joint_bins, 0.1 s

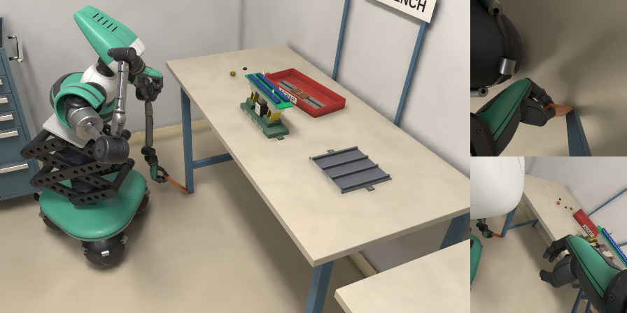R joints 106 45 -18 123 107 -111 19, 414 -149 962, 1 0 -100, 51 86 0, 25, tips 15 27 125, 24 66 126, 6 66 126, -10 40 66, -21 39 60. L joints 40 43 -100 67 164 30 142, 267 350 150, 68 38 -63, 53 34 78, 3, tips 15 -38 124, 20 -55 126, 4 -55 124, -12 -54 121, -28 -52 109. Torso joints 25. Base. Camera 959 -1578 1750, -12 80 -58, 99 16 2

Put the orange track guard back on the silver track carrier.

128 128 128 128 128 128 128 66 128 128 128 128 128 128 128 128 128 128 128 128 128 128 128 127 131 128 134 128 131 128 0 128 128 128 128 128 128 128 128 128 128 128 128 128 128 128 128 128 128 128
